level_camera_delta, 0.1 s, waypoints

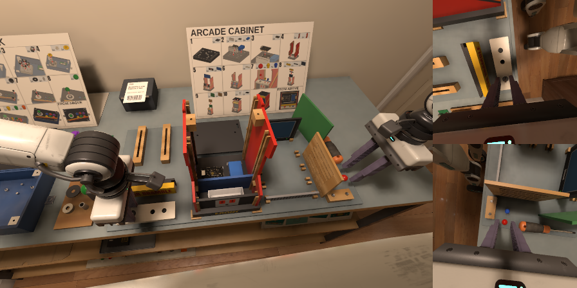R 381 486 259, -14 99 -1, -11 -1 99, 32. L -218 501 153, -14 99 -1, 10 0 -99, 25. Base. Head -8 54. Camera 547, 0 81 59, 100 0 0

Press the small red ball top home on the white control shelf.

R500500500499499499500 L500499500500500499475 B500500500 E497499
